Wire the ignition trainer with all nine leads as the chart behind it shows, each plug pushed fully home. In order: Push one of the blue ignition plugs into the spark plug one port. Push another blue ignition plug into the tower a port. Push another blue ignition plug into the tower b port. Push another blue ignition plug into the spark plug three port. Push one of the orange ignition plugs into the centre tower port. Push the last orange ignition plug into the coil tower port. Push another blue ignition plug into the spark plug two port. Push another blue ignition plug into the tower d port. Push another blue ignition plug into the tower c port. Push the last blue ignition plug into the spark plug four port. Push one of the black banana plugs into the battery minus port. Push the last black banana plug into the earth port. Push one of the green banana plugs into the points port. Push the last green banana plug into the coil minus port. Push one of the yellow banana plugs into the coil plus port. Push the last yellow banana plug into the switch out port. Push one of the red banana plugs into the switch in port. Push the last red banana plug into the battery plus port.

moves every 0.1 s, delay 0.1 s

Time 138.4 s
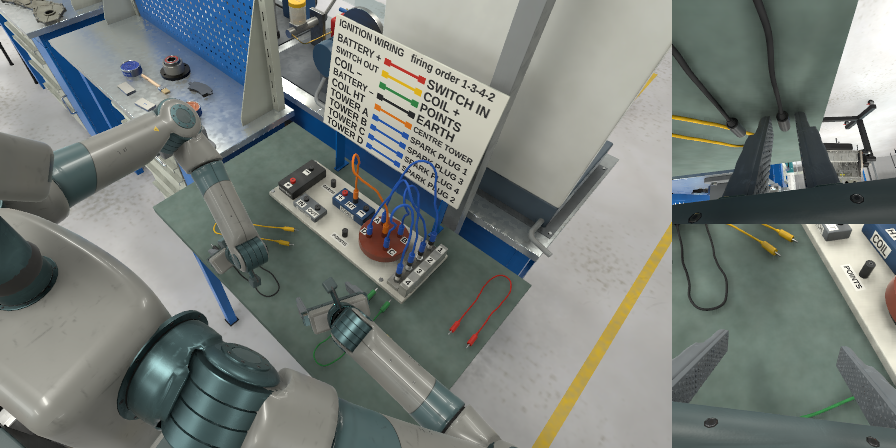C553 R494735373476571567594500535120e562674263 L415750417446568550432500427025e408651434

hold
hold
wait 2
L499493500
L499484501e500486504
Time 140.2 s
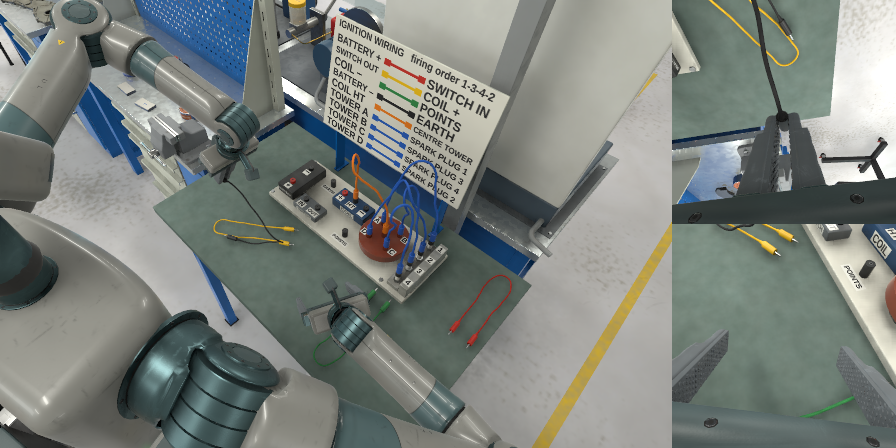C553 R494735373476571567594500535120e562674263 L428689434466589529431497428011e376600443

L503412499484501485500e448467489
L506413495484501485500e458471488
L512416491484501485500e469476489
L517423487484501484500e480482491
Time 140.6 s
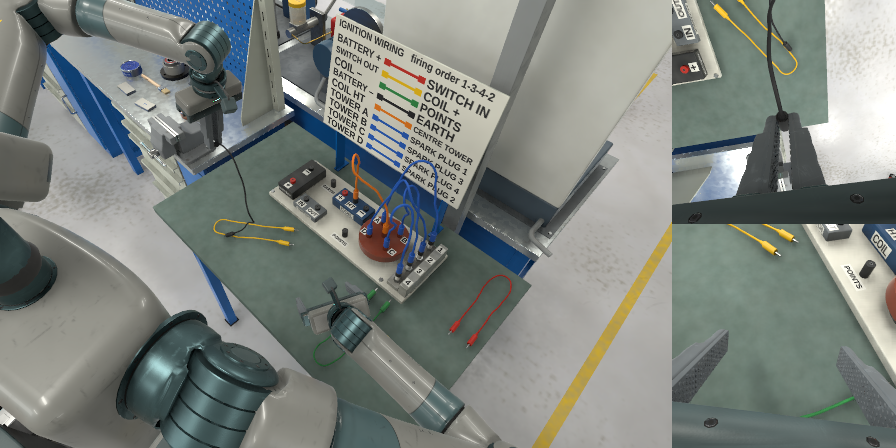C553 R494735373476571567594500535120e563674263 L429661435482598513429496430011e358588440

L523437483484502484500e490489494
L528452480484502484500
L534470476484501484500
L539484473484501484500
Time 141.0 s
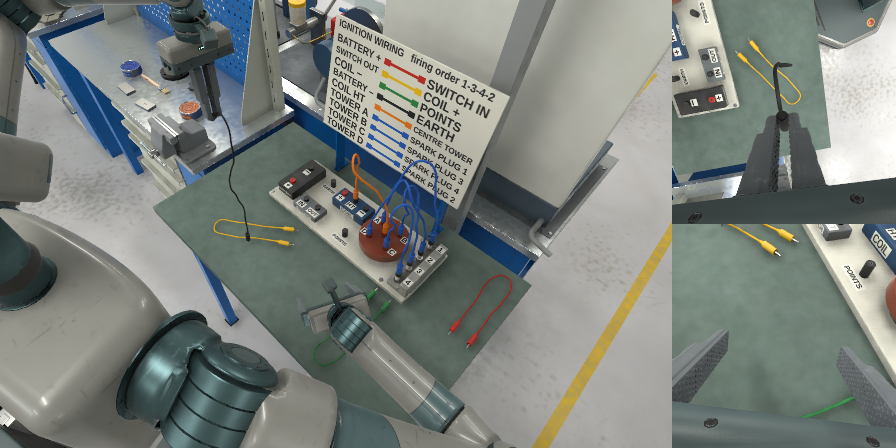C553 R494735373476571567594500535120e563674263 L437638429501600493427496432011e353584438

L542494470484501484500e511517508
L544498468484501484500e512519509
L546499467484501484500e513521509
L546500467484501483500e514526510
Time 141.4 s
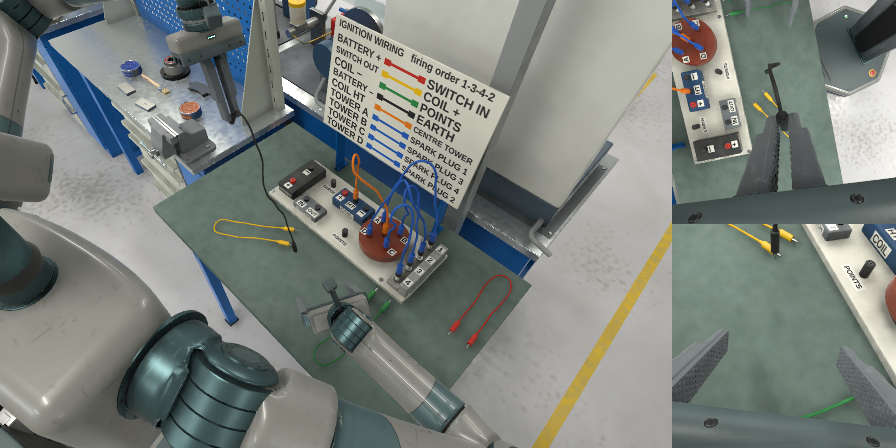C553 R494735373476571567594500535120e563674263 L451636420517596476426497433011e357589440

L545504468484501483500e513530510
L542510469484501483500e511536511
L538520472484501484500e508541511
L534529475486501485500e506546511
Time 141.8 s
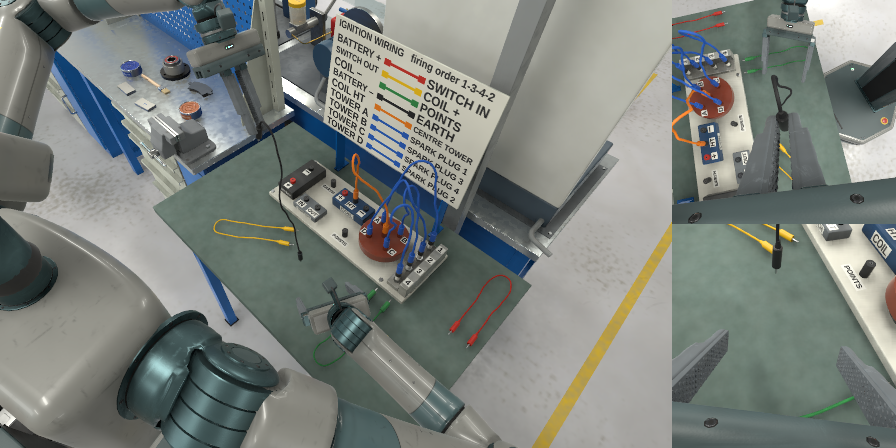C553 R494735373476571567594500535120e563674263 L466637410533585460424498435011e361598443

L528536479488500487500e505546509
L523538482490500489500e504543507
L516532486493500492500e503537505
L511523490495500494500e504526503
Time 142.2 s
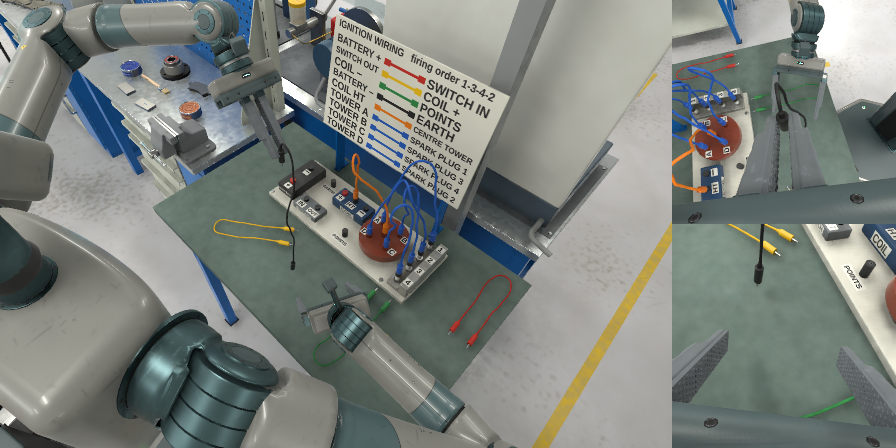C553 R494736373476571566594500535120e562674263 L475648403543574449424500435011e362611446

L506513494e501517502
L502506496
hold
hold
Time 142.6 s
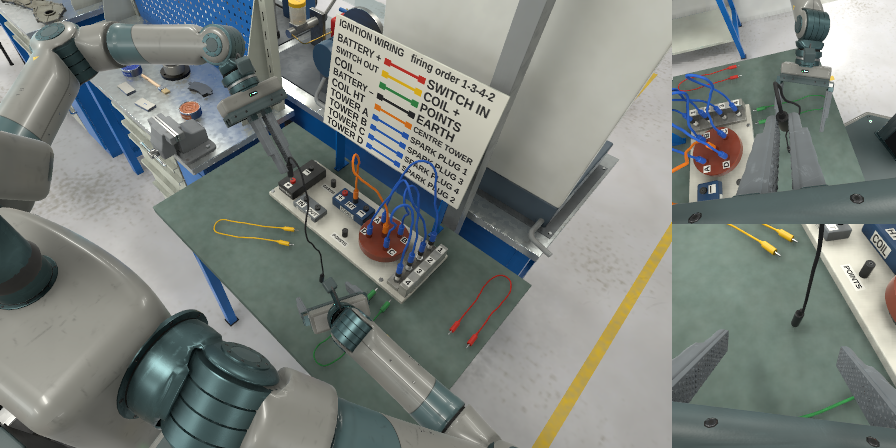C553 R494735373476571567594500535120e562674263 L477653401546571446424501436011e362615446

hold
hold
hold
hold
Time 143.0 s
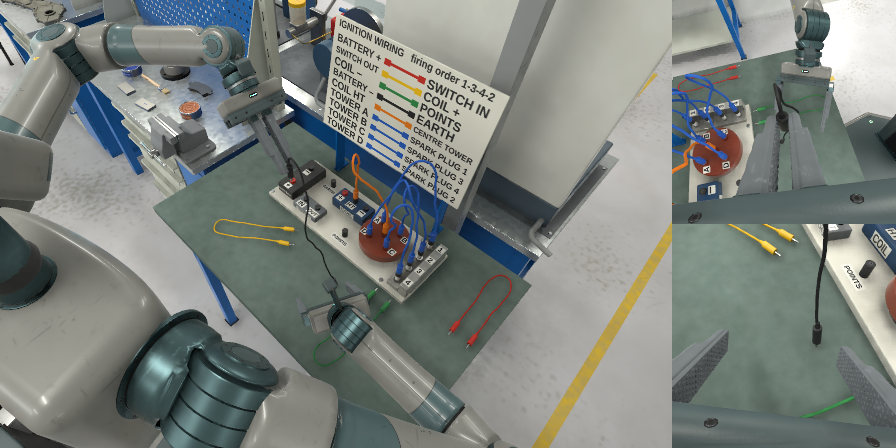C553 R494735373476571567594500535120e562674263 L477653401546571446424501435011e362615446

hold
hold
hold
hold
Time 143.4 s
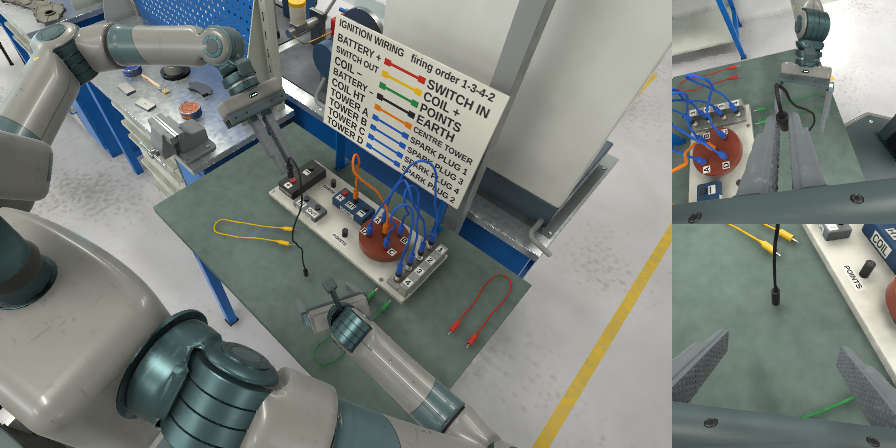C553 R494735373476571567594500535120e562674263 L477653401546571446424501435011e362615446

hold
hold
hold
hold
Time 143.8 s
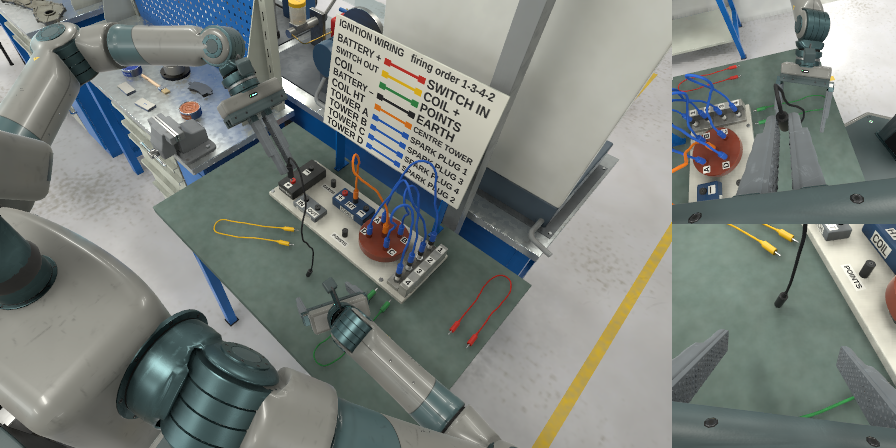C553 R494735373476571567594500535120e562674263 L477653401546571446424501435011e362615446

hold
hold
hold
hold
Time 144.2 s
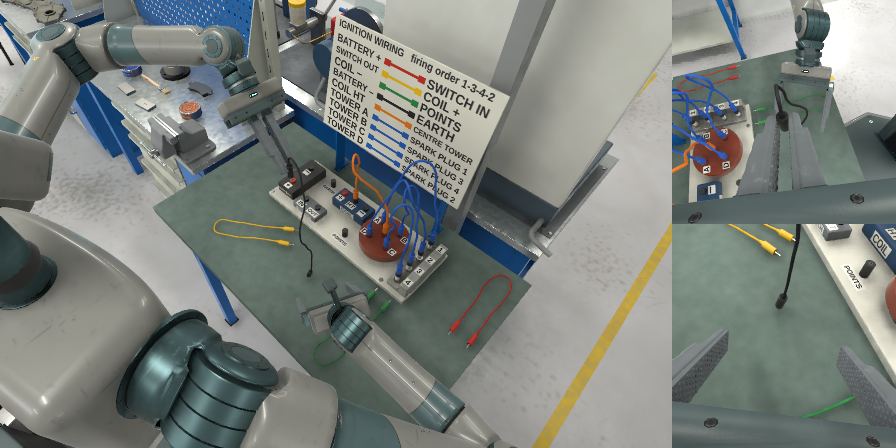C553 R494735373476571567594500535120e562674263 L477653401546571446424501435011e362615446

hold
hold
hold
hold
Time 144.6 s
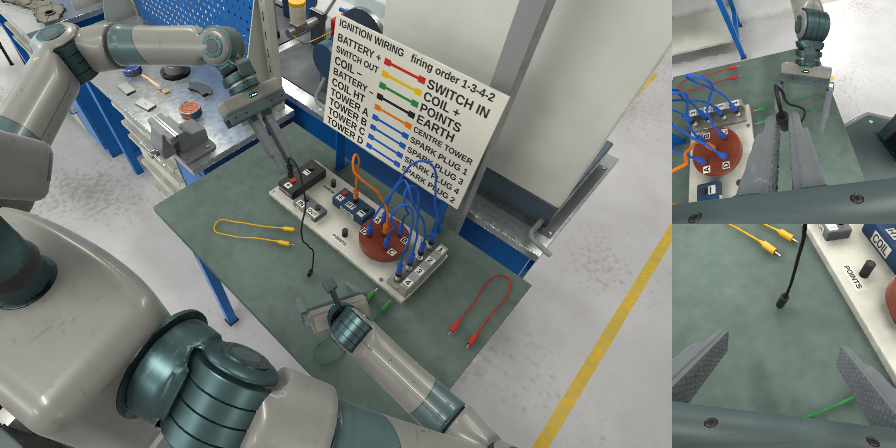C553 R494735373476571567594500535120e562674263 L477653401546571446424501435011e362615446

R497502504501500502491
R494506509502500505469
R489512517504501509500
R485517524506501513478
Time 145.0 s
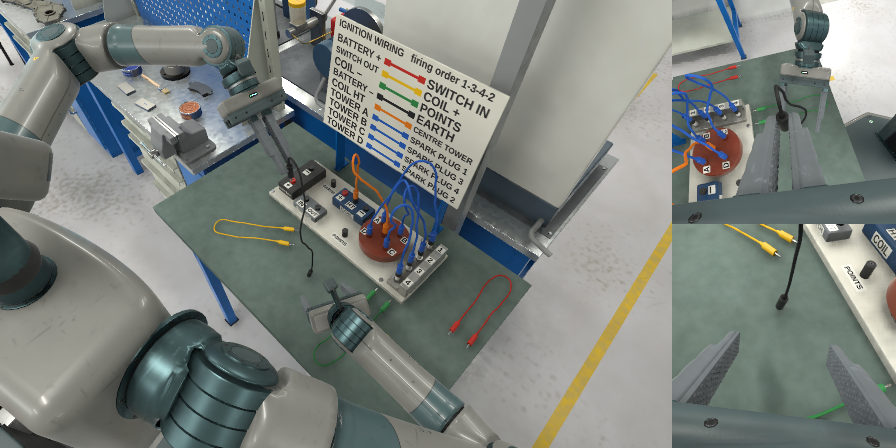C553 R494736375474570567594501535089e562674263 L477653401546571446424501435011e362615446

R483520529507502515500
R482520531507502515485
R484516529506501513500
R486511526504501509488
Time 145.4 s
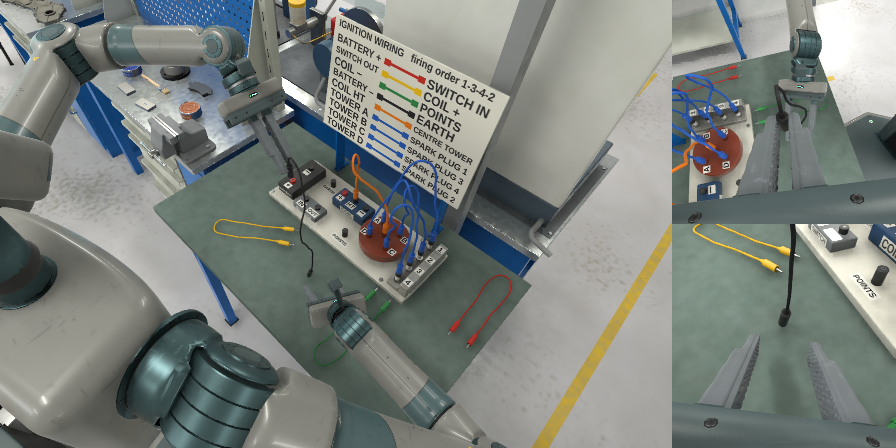C553 R488743384465559572593515533052e557684267 L477653401546571446424501435011e362615446

R488506523
R490501521501500503496
R492499517
R494498513
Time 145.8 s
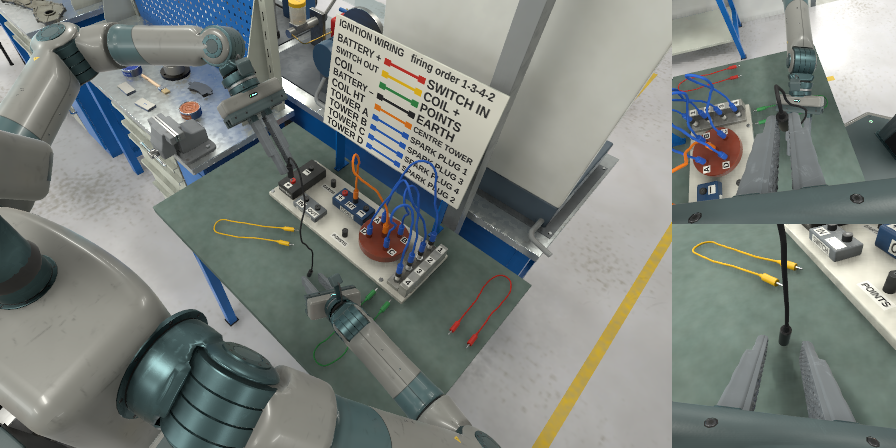C553 R485745391461555574592520534036e555687271 L477653401546571446424501435011e362615446

hold
hold
R499499501
R499499500500500500464
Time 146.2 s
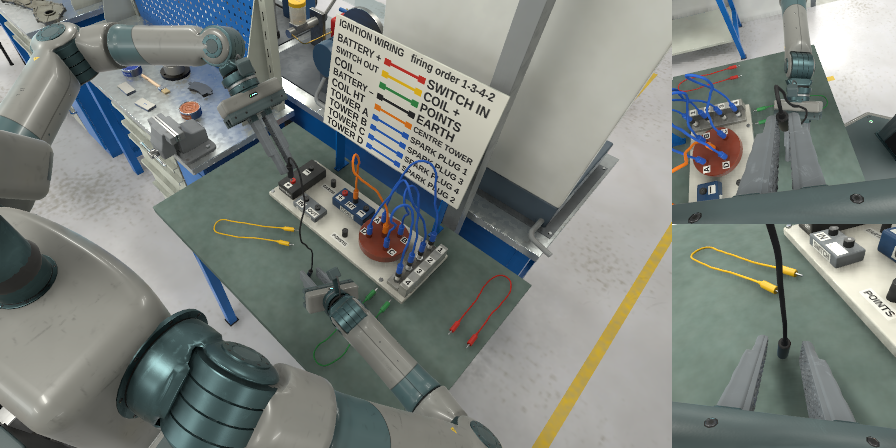C553 R484745395461555574592520534036e554689275 L477653401546571446424501436011e362615446

hold
hold
hold
hold
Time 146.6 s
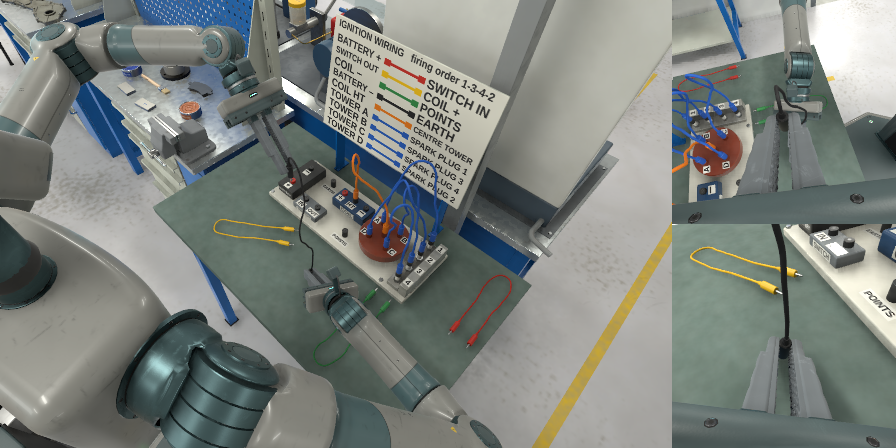C553 R484745395461555574592520534011e555689275 L477653401546571446424501435011e362615446

hold
hold
L499503506500498500500
L500507516500496501500
L500515531501493502500
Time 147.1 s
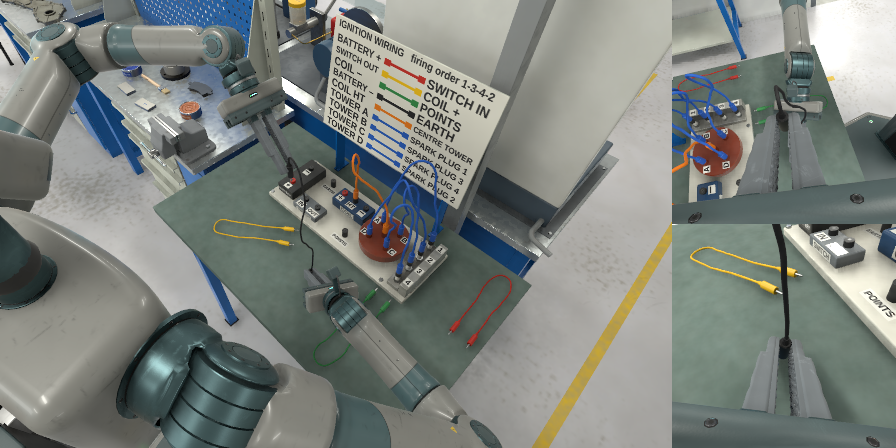C553 R484745395461555574592520534011e554689275 L477654402546571447424501435011e362616446

R499498500 L500522545502490502500e493507500
R499492500 L500528556502488503500e491509500
R500485503500501499500 L501531562502486503500e492510500
R501476512499503498500 L501533564503485503500
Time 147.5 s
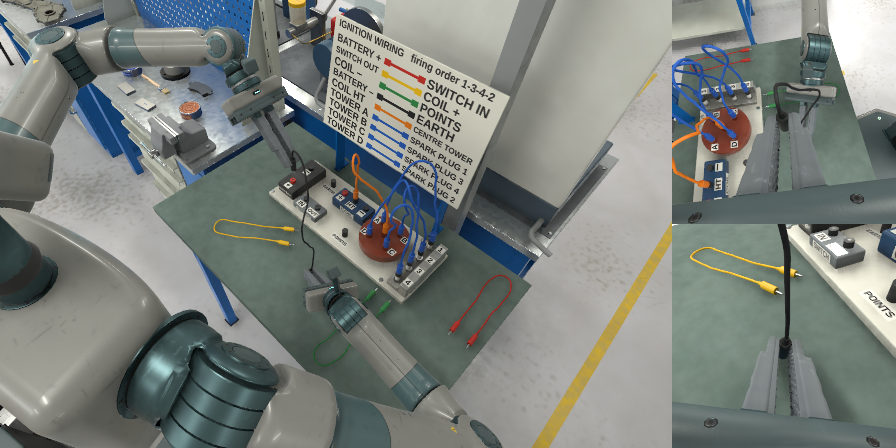C553 R484744395461555574592520534011e555688275 L478661417550573453431499427011e359619446

R504471525498505498500 L501534565503484503500
R506472541496508497500 L501535565503483502500
R509477555495510496500e493505557 L500537565502482502500e499515500
R510481565494512495500e487507567 L500538565502482501500e500515500
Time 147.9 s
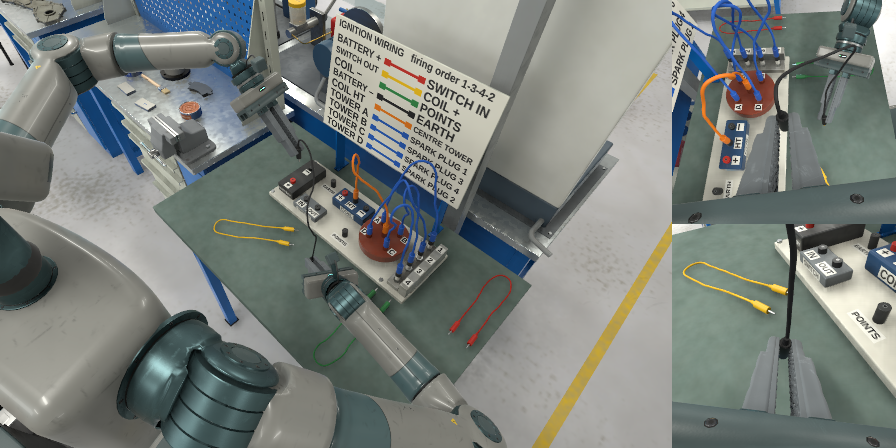C553 R485737401465557575594519529011e555688281 L479670435554575462443499418011e358622446

R511483569494513494500e482506571 L501538564502481500500e502516500
R511484569494514494500e478505572 L501540562502481500500e504518500
R511484569495515494500e475502572 L501541561502480499500e506520500
R511486570496515494500 L501543559501480498500e506524499
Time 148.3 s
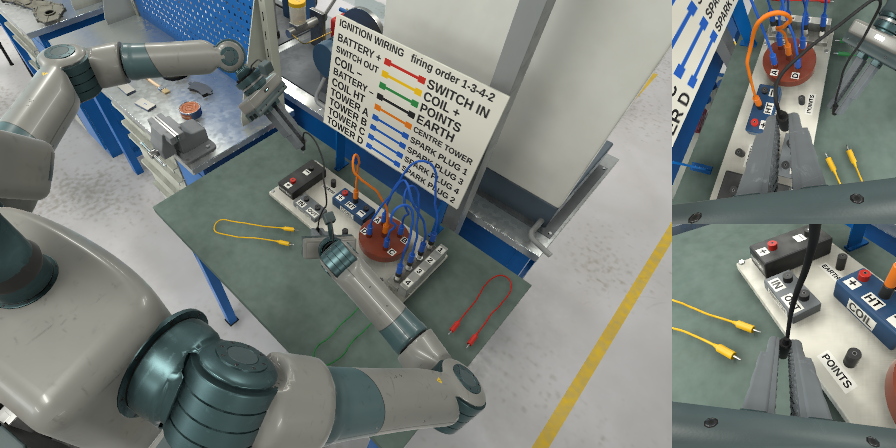C553 R489732423478564574598516515011e551690302 L480683456560576474460500408011e358627446

R512487570497515494500 L501545557501479497500e507525499
R512491570497515494500 L501547554501477497500
R513494570498515494500 L502549550500477496500
R513496570498516494500 L502552542500478495500
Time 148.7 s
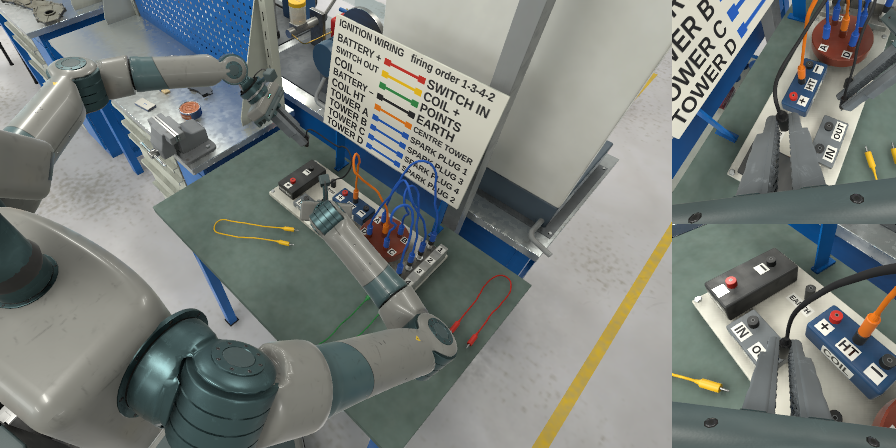C553 R493728446494568573600510499011e542690324 L480697475565575488482500402011e360634446

R514497569499515494500 L502554533500480494500
R514500563499514495500e457486556 L501553521500484495500e508533494
R514503554500512495500e461485548 L501549512500489496500
R510505538500509496500 L501538504
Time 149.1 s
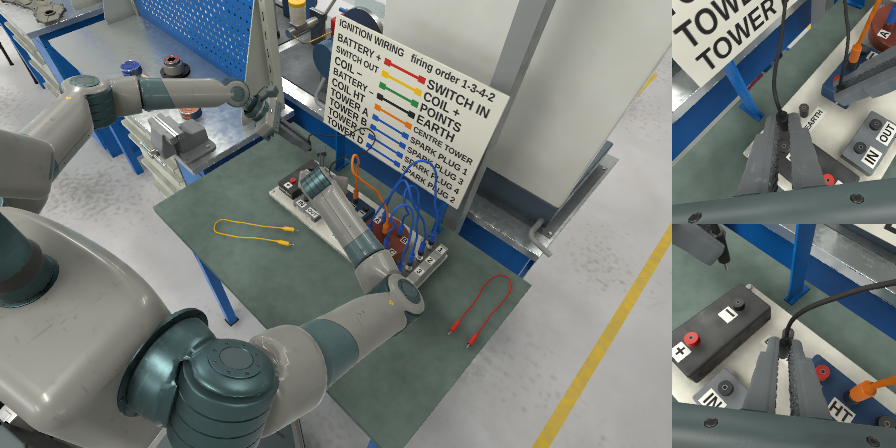C553 R498728471512570571598503481011e525686347 L481717488571571504505500400011e361647444

R507507523501506497500 L501527500501497499500
R505505511
L500506498
hold
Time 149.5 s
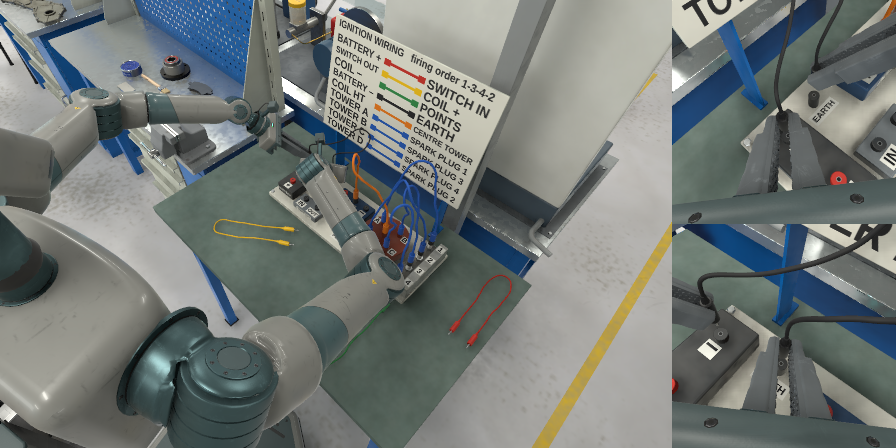C553 R500730479519569570597500474011e520685352 L481726489571570507509500400011e362651443

hold
hold
hold
hold
L501498497
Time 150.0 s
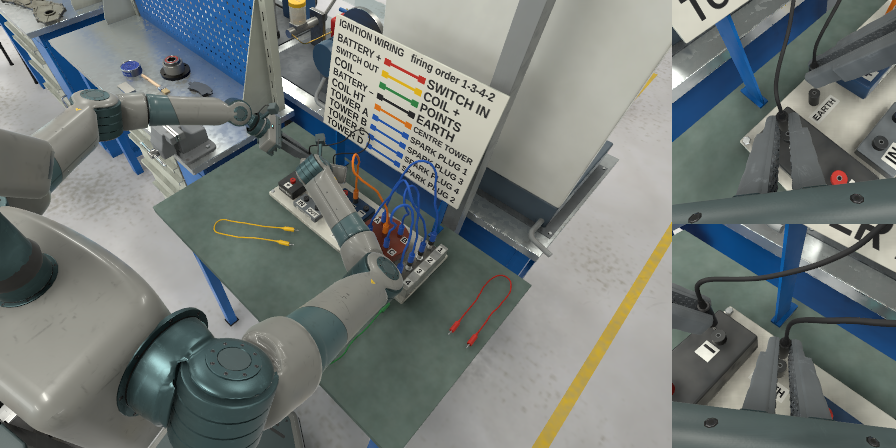C553 R500730479519568570597500474011e520685352 L481726489571570507509500400011e362651443

R502498497 L502497497
L503497497
hold
R501499498
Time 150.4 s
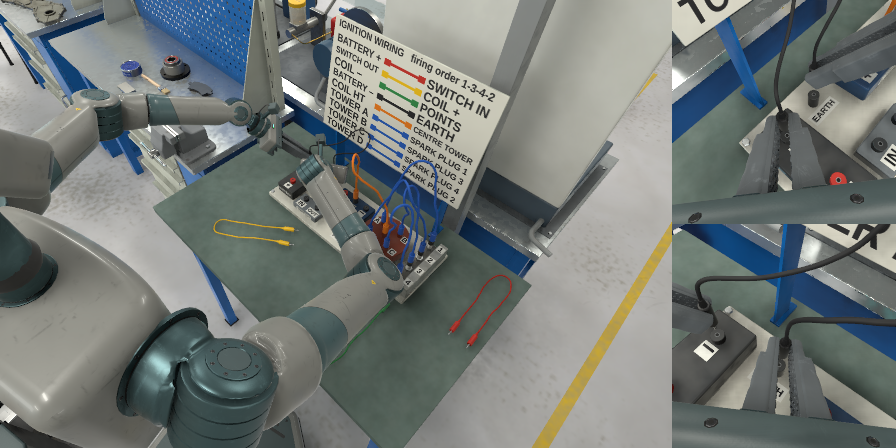C553 R501730479519569570597500474011e521685352 L481726488571570507509500400011e363651443

hold
hold
R500501499498500500500 L500500498500500501500
R499503498497500500500 L499501498499500503500
R499505498497500501500 L499502498499500504500
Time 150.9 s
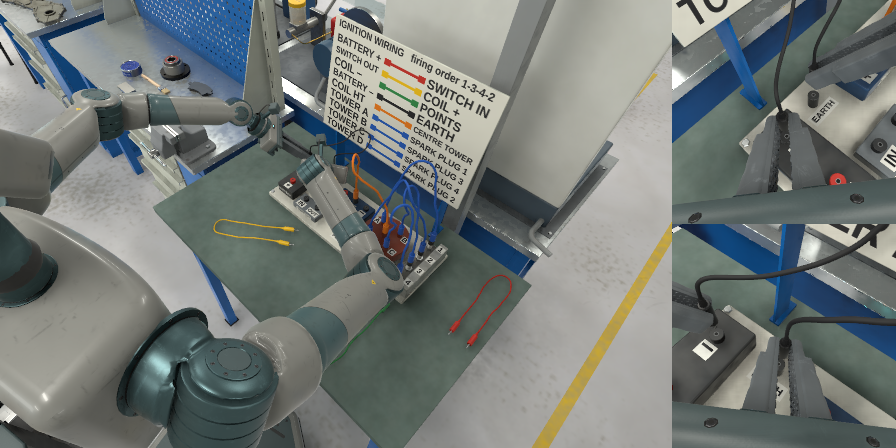C553 R501731479519569570597500474011e520685352 L481726488571570507509500400011e363651443

R498508498497500501500 L499503499499500504500
R499509498 L499504498
R499509498 L500505498
R500508498 L500506498
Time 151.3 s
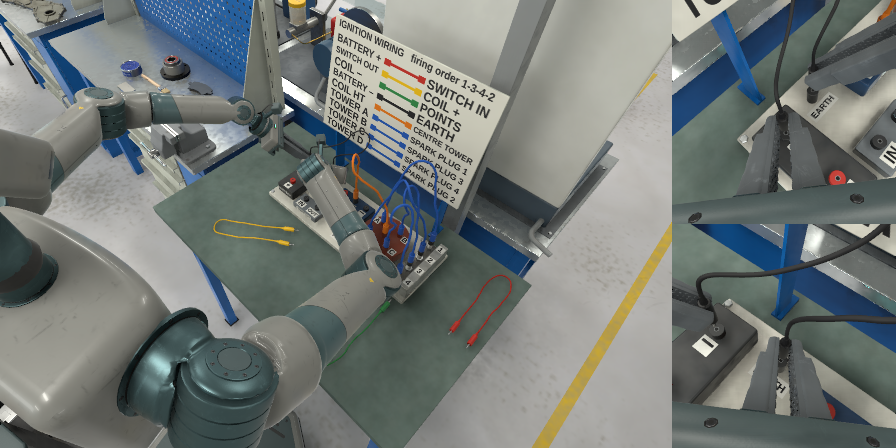C553 R500734479518572568597500474011e519685353 L481728488568573506509499400011e365650443

R500506498 L501506498
R501504498 L501506498
L501505498
hold
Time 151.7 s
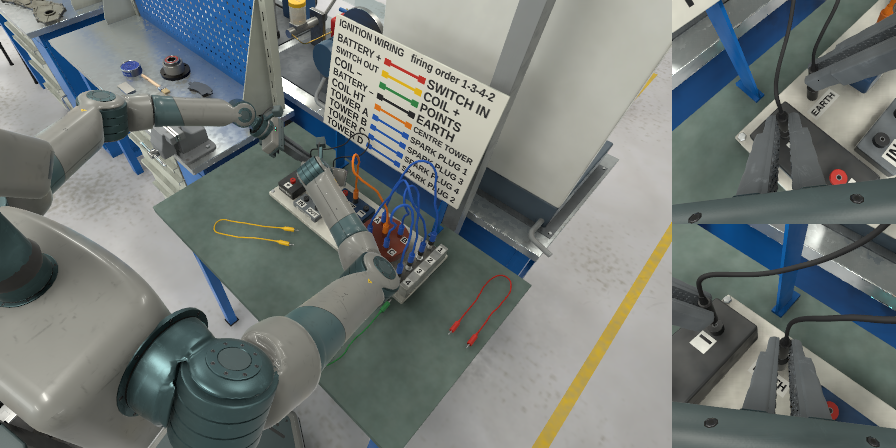C553 R500735479518571568597500474011e518686353 L481730488568573506509499400011e366652443

L500502498
R500500498499500500500
L500500498500500501500
hold
hold
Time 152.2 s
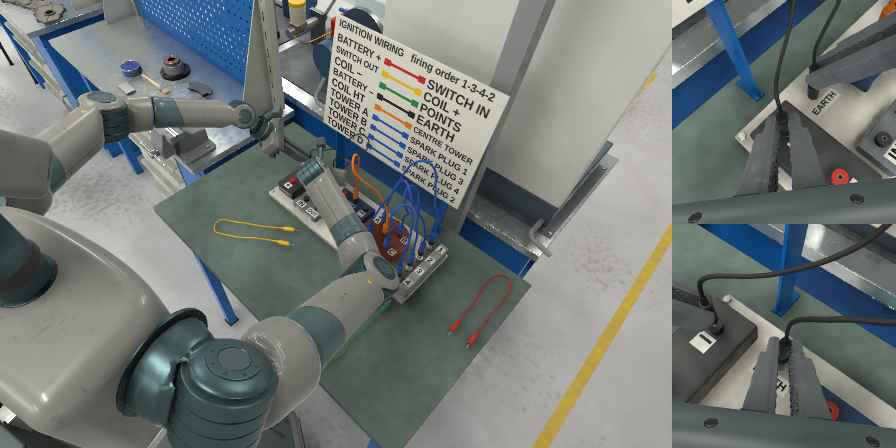C553 R500736479518571568597500474011e518686353 L481730488568573506509500400011e366652443

hold
R501503498 L500503498
R501506498 L500506498
R501510498 L500509498
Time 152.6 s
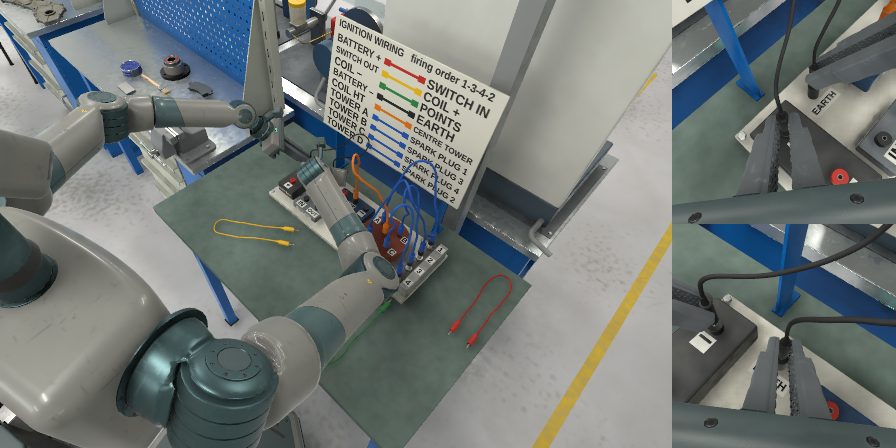C553 R500736479518571568597500474011e518686353 L481731488568573506509500400011e366653443

R501512498 L500511498
R501512498 L500512498
R501513498 L500513498
R501513498
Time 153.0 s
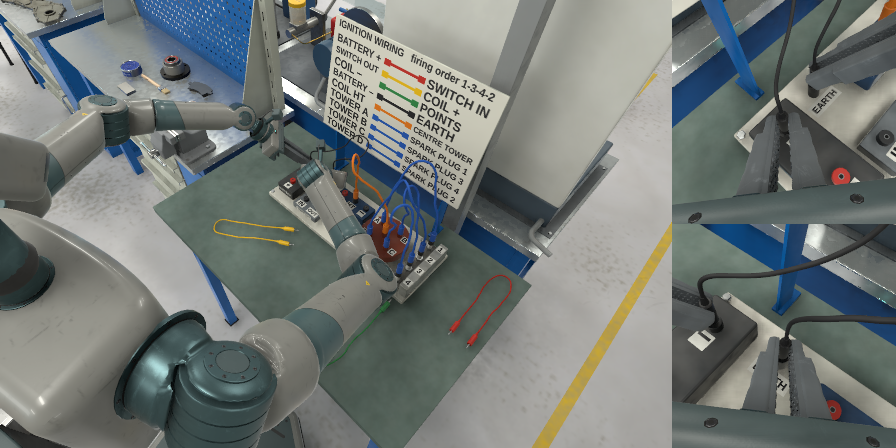C553 R500737479518570569597500474011e518686353 L481732488569572507509500400011e366654442

hold
R501507498 L500506498
R501504498 L500503498
R501501498 L500500498
R501499498 L500498498
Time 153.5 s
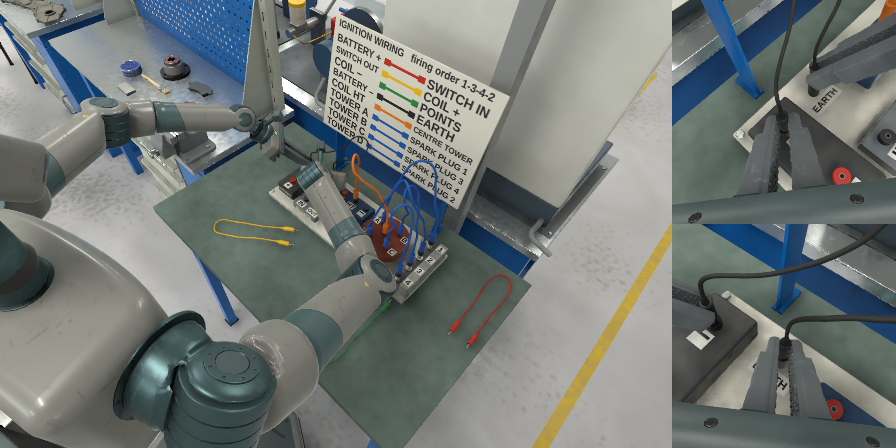C553 R500738479518570569597500474011e517687353 L481733488569572507509500400011e367655442

R501498498
hold
hold
hold
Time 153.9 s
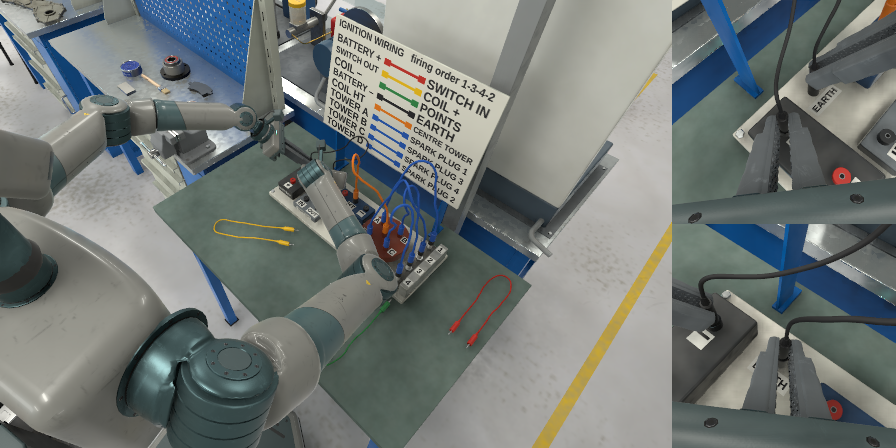C553 R500738479518572568597500474011e518687353 L481733488568573506509500400011e366654442

R501498498500500500514 L500498498500500500514
R501498498500500500512 L500498498500500500512
hold
L500498498
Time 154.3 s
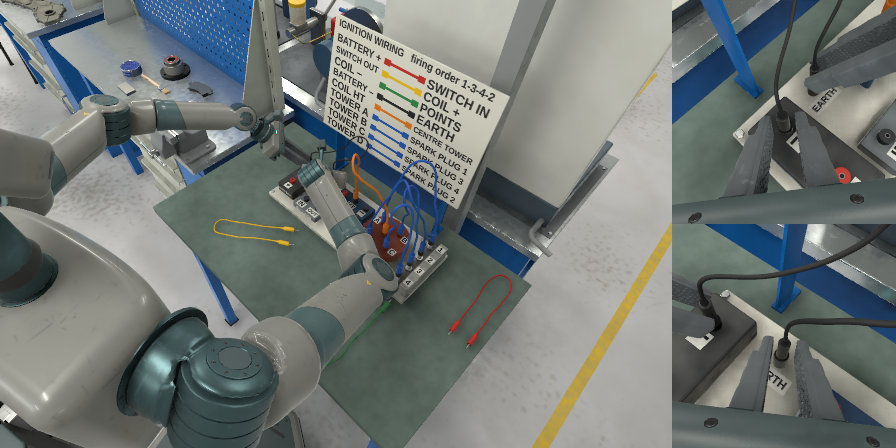C553 R500738479518572567597500474025e518687353 L481733488568573506509499400023e366654442

R499499499
hold
hold
hold
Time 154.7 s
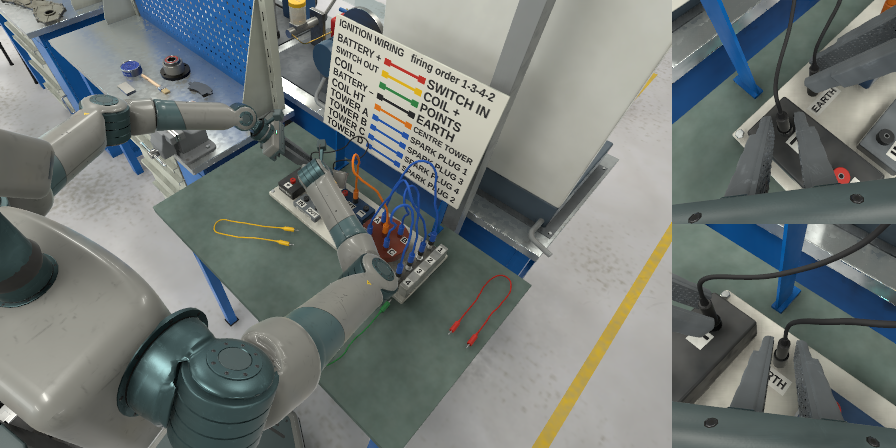C553 R500738479518572567597500474023e518686353 L481733488568573506509499400023e366654442

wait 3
Re502493505
Re508485507
Re512478510
Re513474511
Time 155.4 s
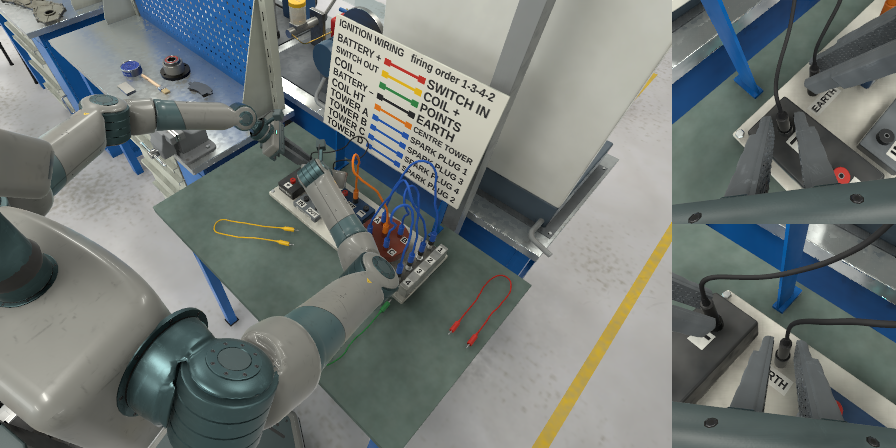C553 R500738479518572567597500474023e519685353 L481733488568573506509499400023e366654442

Re513472512
Re512470513
Re510470514
Re507474512
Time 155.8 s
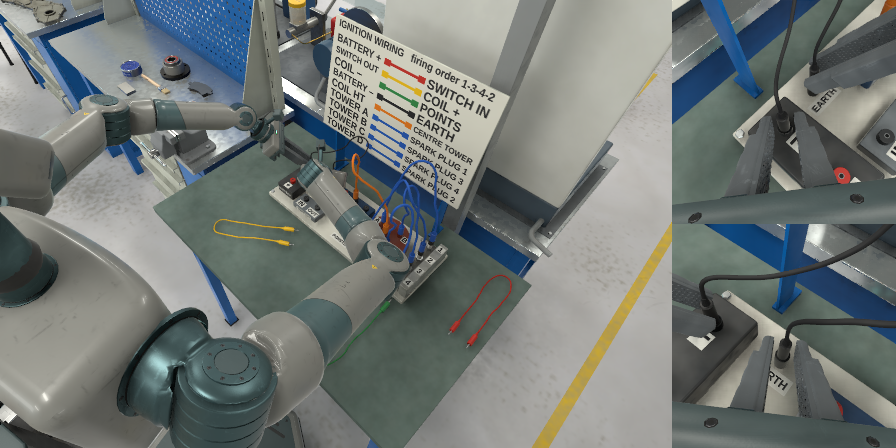C553 R500738479518571568597500474023e523677356 L481733488568573506509499400023e366654442

hold
hold
hold
hold
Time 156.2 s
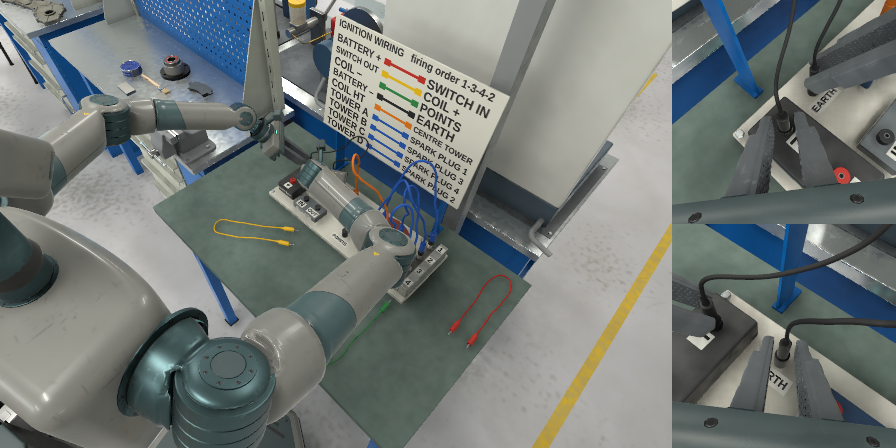C553 R500738479518572568597500474023e526670359 L481733488568573506509499400023e366654442

hold
R499496495 L497495498e501496501
R498491492 L493491498
R497483485 L486481497
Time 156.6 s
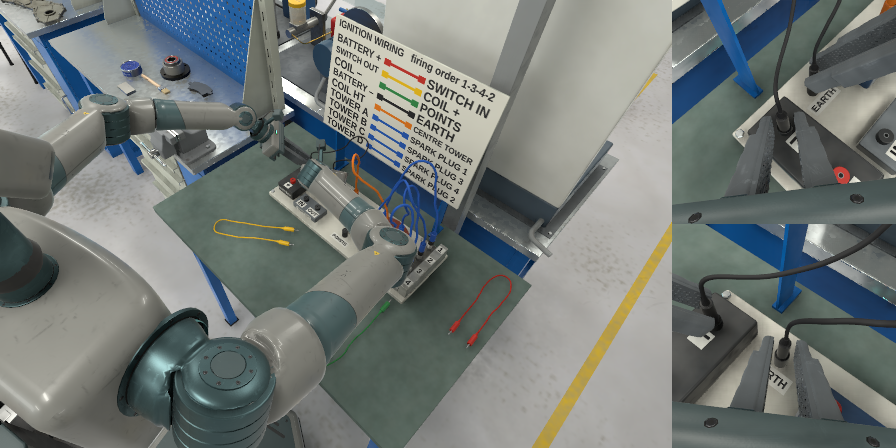C553 R500737478518572567597500474023e527670358 L480732488568573506509499400023e365653443

R495474479 L480473496
R494465473 L475462496
R493457470e523483490 L471455494
R493451466e525478490 L470449492502501500500
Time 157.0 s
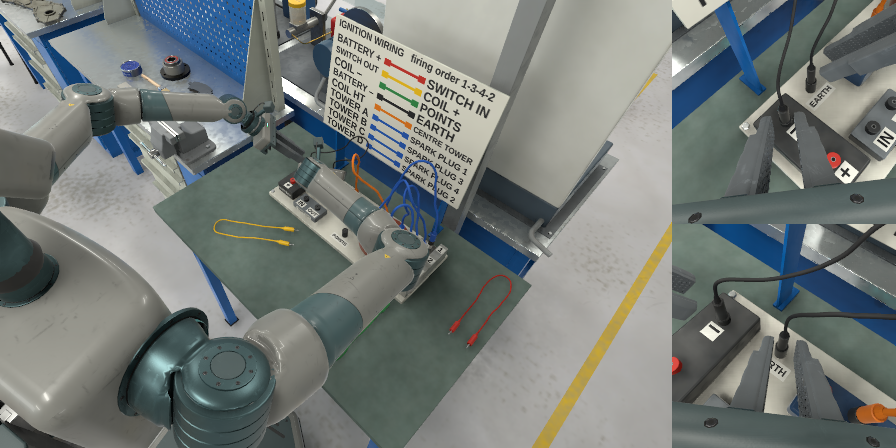C553 R498728471518572568597500474023e533667355 L473722488568573506510500400023e356646444

R493450462500499500500e527477488 L472450487504503501500
R496459452499497500500e531482480 L480461476508507502500
R500471442499495500500e535488470 L489476465513511503500
R505486432498494500500e538494460 L498493453519515504500
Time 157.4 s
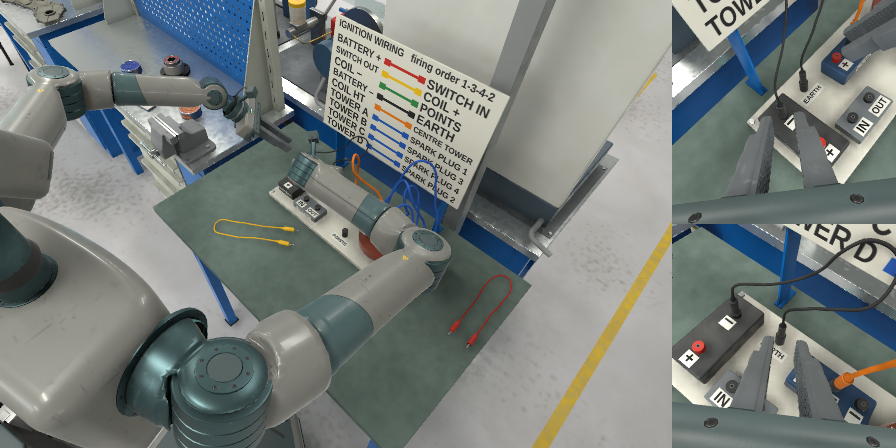C553 R496715460517571568597500476023e540662351 L466710484568573508506506400023e347637444

R508496424498493500500e540498451 L505503445523518505500
R509503420498492500500e540501444 L508510440525520506500
R511506419498491500500e539500439 L509512438525521507500
R516507421498489500500e539497432 L509513438525521507500
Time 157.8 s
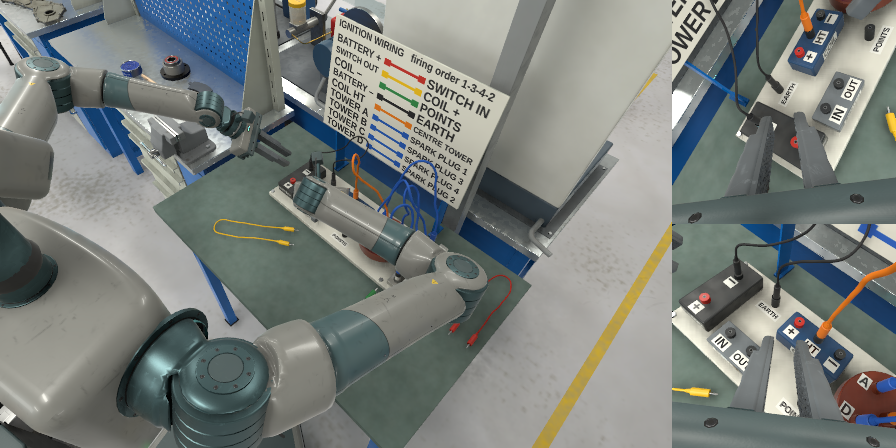C553 R498713437512572568599499484023e553661337 L467711467565574513486530406023e343632444

R522508423499488501500e539491424 L509512439525521507500
R529509426499488501500 L509512439525521507500
R535510429499487501500 L509512440525521508500
R537509430499487500500 L510512439525522509500
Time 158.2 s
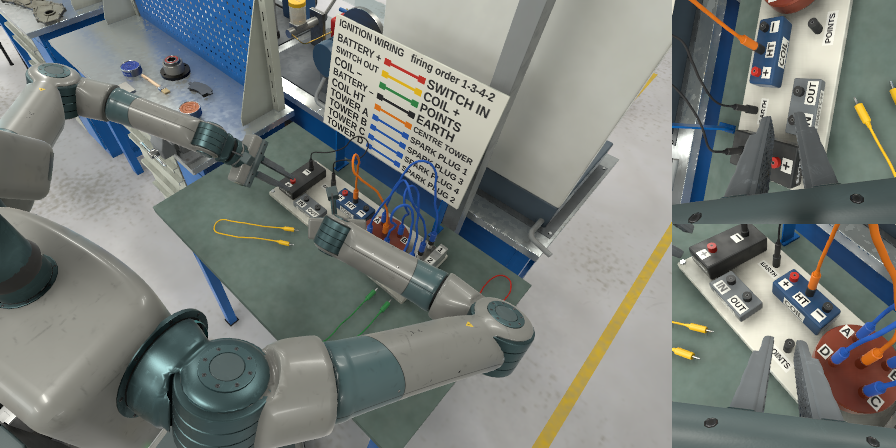C553 R507716410502573568600500498023e568657307 L470716445563575520459554426023e348637445

R537509430499488500540 L510513440525521509500
R538507431500489501540e516468408 L510512440525521510500
R540506432500490501540 L510513441525521510505
R542505433500490501540 L513512443524521511500
